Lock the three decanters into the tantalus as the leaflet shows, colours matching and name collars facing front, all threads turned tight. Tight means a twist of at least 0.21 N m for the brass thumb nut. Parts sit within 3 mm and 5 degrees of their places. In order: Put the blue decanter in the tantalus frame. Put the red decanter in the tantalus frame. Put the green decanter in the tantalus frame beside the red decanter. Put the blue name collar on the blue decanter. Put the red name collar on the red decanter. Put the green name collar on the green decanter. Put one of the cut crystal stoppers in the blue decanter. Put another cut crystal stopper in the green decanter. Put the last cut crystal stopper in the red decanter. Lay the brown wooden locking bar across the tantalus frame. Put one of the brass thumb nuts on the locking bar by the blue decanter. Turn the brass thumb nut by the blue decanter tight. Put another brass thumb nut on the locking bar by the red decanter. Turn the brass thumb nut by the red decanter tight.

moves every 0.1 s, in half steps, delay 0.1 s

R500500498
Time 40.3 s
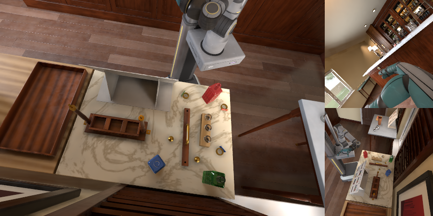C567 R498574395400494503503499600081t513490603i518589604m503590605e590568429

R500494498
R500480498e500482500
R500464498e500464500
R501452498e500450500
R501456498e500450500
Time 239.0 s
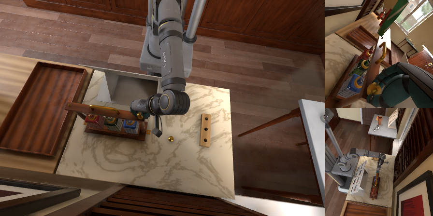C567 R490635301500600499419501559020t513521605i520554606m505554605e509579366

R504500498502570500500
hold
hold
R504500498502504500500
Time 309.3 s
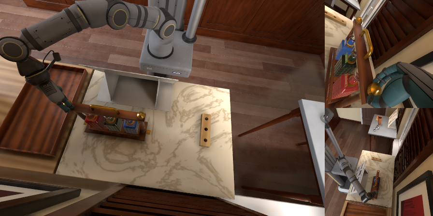C567 R422635309500600500556500417024t512519605i521555606m506556605e465591379

R500500500500532500500t501513498i499497499m500497499
R500500500500558500500t501514496i499496498m500495498
R500498500500592500500t501510498i499496499m500496499
R502498500500620502500
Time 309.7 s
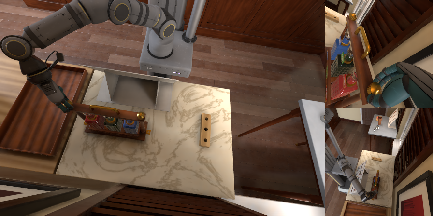C567 R422635309501600501533500406022t512521604i520555605m506556605e469583383

R502498500500638502500t501510498
R502500500500646502500t502512497i499495499m499496498
R500500502500648502500t502513497m499495498
R500500500498648502500m499494498e608478460
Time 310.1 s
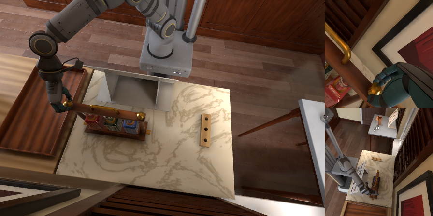C567 R422635309501600502469502405021t512522604i520555605m505557605e485570385

R500500500498648502500t503512497i499494498
R500498498498648502500i499493498
R500496498500650504500
R500496498502652506500
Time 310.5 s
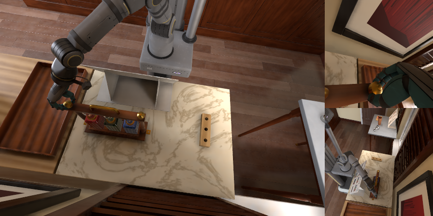C567 R422635309503600500407503464021t513523604i520556605m505556605e499572375

R500496498504652506500
R500496498504648506500
R500496498504632504500
R502498498502610504500
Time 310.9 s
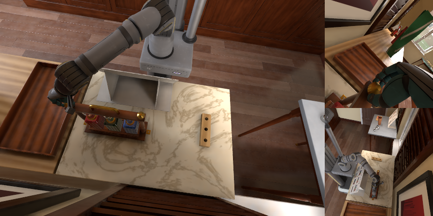C567 R422635309502600499406502533021t512522604i520555605m505556605e499588359

R502500500502574502500
hold
hold
hold
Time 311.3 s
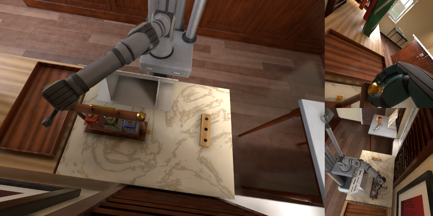C567 R422635309500600499426500567021t512522604i520555605m504556605e490598356

hold
hold
hold
hold
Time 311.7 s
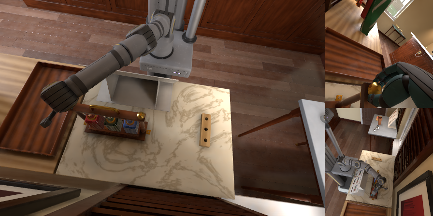C567 R422635309500600500426500568021t512522604i520555605m504556605e490599356

R502498500
hold
hold
R502498500500498500500t501506499i499497499m500497499
R502498500500492500500t500499500i500499500m500499500
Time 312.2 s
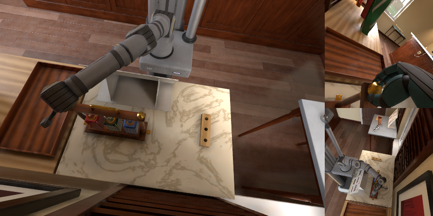C567 R422635309500600500426500568021t512522604i520556605m504556605e490599356

R502498500500470500500i500501500m500501500
R502498500500442500500t500498500i500501500m500501500
R502498500500406500500t500498500i500502500m500502500
R502498502500376500500t500497500i500502500m500502500
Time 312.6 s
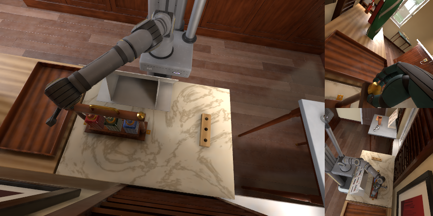C567 R422635309501600500409501541026t512520604i521558605m504559606e498590358

R502502502500358500500t500495500i500506500m500505500
R502504504500350500500i500505500m501504500
R502504502500346500500
R502500500498346502500
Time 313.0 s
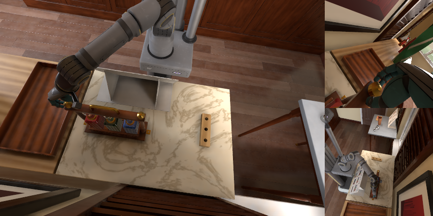C567 R423636309503600501407503464035t512516604i521563605m505563606e501574372

R500496500496348502500
R498492500494352502500
R498490498494352502500
R496490498494348502500
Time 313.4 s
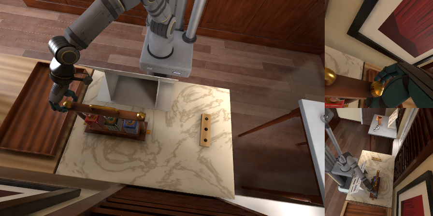C567 R423636309501600503460503408035t512515604i521563605m505563606e488570384

R498490496494346500500
R496492498494346498500
R496494500494362496500
R496498502496382496500
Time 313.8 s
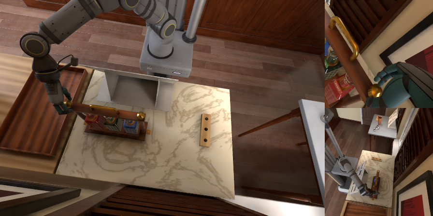C567 R423635308499600502529502404035t512515604i521563605m505563606e471581383

R496500504496420496500
R498502504498456498500
hold
R500500504500494500500
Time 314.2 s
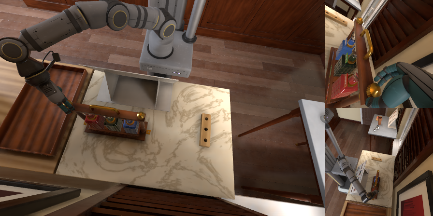C567 R422635309500600500560500420035t512515604i521563605m505563606e464593378

hold
hold
R500498500500502500500t500503500i499497500m500497500
R500498500500504500500t500506500i499495500m500494500
R500498500500506500500i500495500
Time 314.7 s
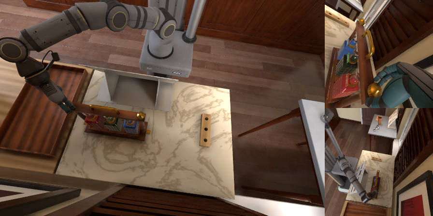C567 R422635309500600500560500420032t512517604i520562605m505562606e464593378

R500500500500508500500t500505500i500495500m500494500
R500500498500508500500t500499500i500495500m500494500
R502500498500508500500i500494500m500497500
R502500500500508500500t500501500i500498500
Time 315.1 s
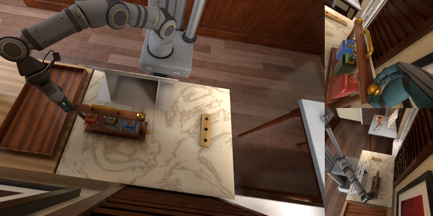C567 R422635309500600500557500418024t512519605i520556606m505556606e464591379

R500500500500512500500t501508498i500499499m500497498
R500500500500532500500t502513498i499497499m500495498
R500500500500558500500
R500498500500592500500i499496499
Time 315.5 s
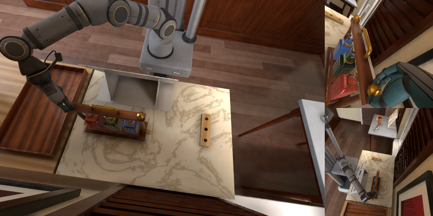C567 R422635309500600500549500413022t512521604i520555605m506555605e467586382

R502500500500620500500
R502500500500638500500t501512497i499495499m499494498
R502500502500646500500t502513496i499495498m499493497
R500500502500646502500t502514496i499494498
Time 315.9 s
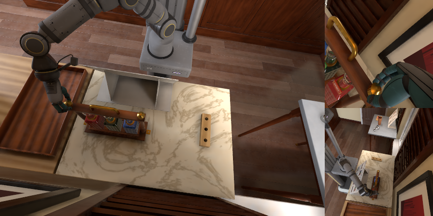C567 R422635309501600501479501402021t512522604i520555605m505555606e481572386

R500500500500646502500m500492497
R500500500500646502500t502512497e601500438
R500498500498646502500i499492498
R500498500500648504500
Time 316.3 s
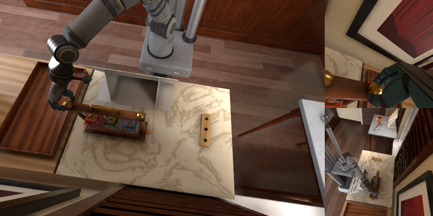C567 R422635309503600501417503445021t513523604i520556605m505556605e496570379

R502496500500650506500
R502496498502652506500
R502496498502650506500
R502498498504636504500
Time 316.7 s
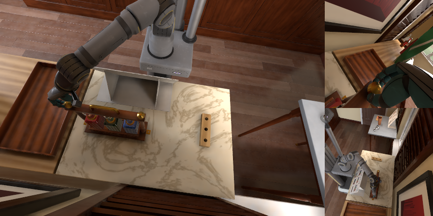C567 R422635309502600499401502512021t514522604i520555605m505555605e502582363

R504498498504614504500
R504500500502576502500
R504500500502542500500
hold
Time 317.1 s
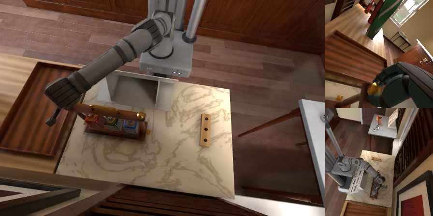C567 R422635309500600500424500565021t512522604i520555605m505555606e491597356

Rt501511498i499495499m500493498
Rt500509498m500494498
Rt500510497m500493497
Rt500509498m500494498
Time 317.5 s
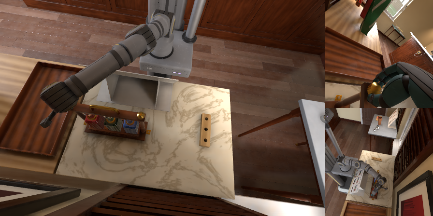C567 R422635309500600500427500568021t512522604i520556605m505556606e489599356

R502500500500498500500t500503499i500498499m500498499
R502498500500492500500t500499500i500501500m500501500
R502498500500470500500t500499500i500501500m500501500
R502498500500442500500t500498500i500502500m500502500
R502498500500408500500t500498500i500502500m500502500
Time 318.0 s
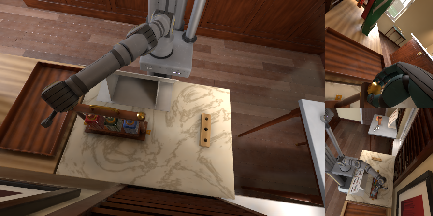C567 R422635309500600500422500563024t513521604i520557606m505558606e494594356

R502500502500380500500t500495500i500505500m500506500
R502502502500360500500i500505500m500506499
R502504502500350500500m500504499
R502504500500346500500
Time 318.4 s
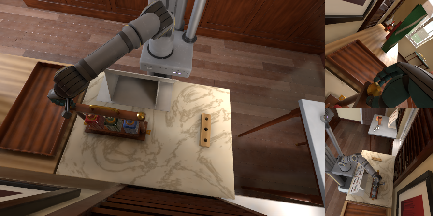C567 R422635309502600500400502496034t512516604i521563605m505564605e502577368

R502500500498346500500
R502496500498348502500m500499500
R498490500496350502500
R498490500494350502500
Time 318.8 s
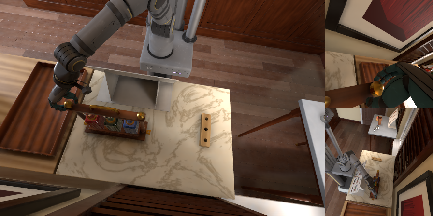C567 R423637309502600503434503425035t512516604i521563605m505563605e492569382

R496490498494350500500
R496490496492346498500
R496492496492346498500
R496494498494360498500
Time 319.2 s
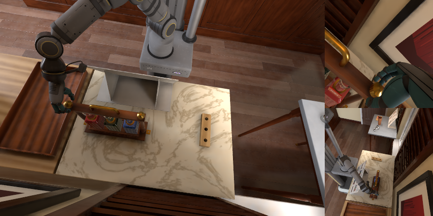C567 R423636309500600503498503400035t512516604i521563605m505563605e475576385

R496496502494380498500
R498500504498416498500
hold
R498502504500480498500
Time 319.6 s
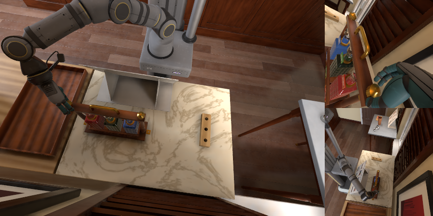C567 R422635309499600500558501419035t512515604i521563605m505563605e464592379

R500500502
hold
hold
R500498500500502500500t500504500i499495500m500496500
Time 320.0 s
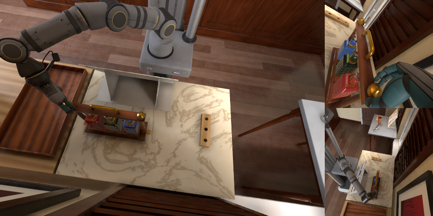C567 R422635309500600500560500420035t512515604i521563605m505563605e463594378

R500498500500504500500t500505500i499494500m500495500
R500498500500506500500i500494500m500495500
R500500500500508500500t500504500i500494500m500495500
R500500500500508500500t500499500i500494500m500495500
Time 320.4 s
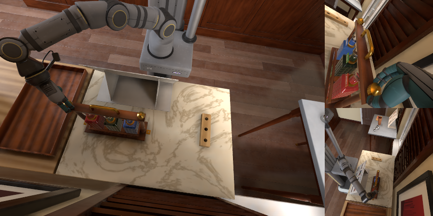C567 R422635309500600500558500419025t513519604i520556606m505557605e464592379

R500500500500508500500i500494500m500495500
R500500500500506500500t500503499i500498499m500499499
R500500500500510500500t501510499i499497499m500498499
R500500502500532500500t502515497i499495498m500496498
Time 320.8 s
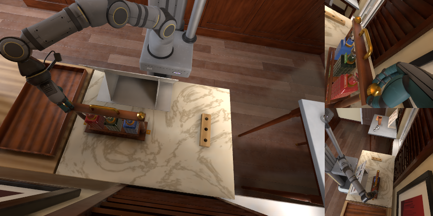C567 R422635309500600500555500416023t512520604i520554606m505556605e465590380

R500498500500560500500t502514497i499494498m500495498
R502498500500594500500t501514497i499492498m500493498
R502498500500620500500
R500500500500638502500
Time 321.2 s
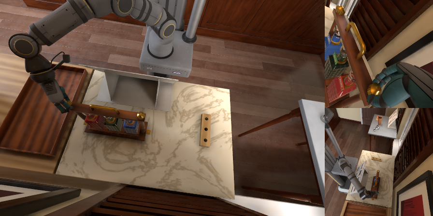C567 R422635309501600500517500401021t511521604i520553605m505555605e473578385

R500500502500646502500t503515496
R500500502500646502500
R500500502500644500500
R500500502498644500500e601502438
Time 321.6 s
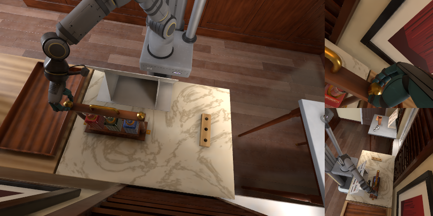C567 R422635309501600501443502418020t511522604i521554606m505556605e489569384

R500500500500646502500t504512497i498491497m500491497
R502498500500648504500
R502496498502650506500
R502496498502652506500
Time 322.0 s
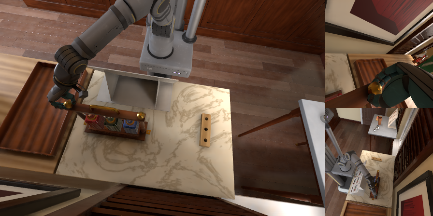C567 R422636309503600499402503481020t513522604i521555606m506556605e501575371

R502496498504650506500
R504498498504636504500
R504498498504614504500
R506500500502576502500
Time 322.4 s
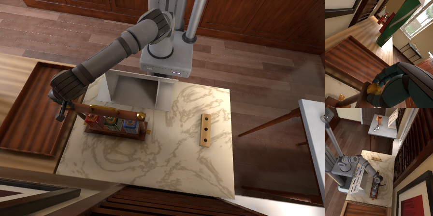C567 R422635309500600499415501553021t512521604i520554605m506555606e496592357

R506500500502542500500
hold
Rt504512497i499493498m499494497
Rt503513497m499493497
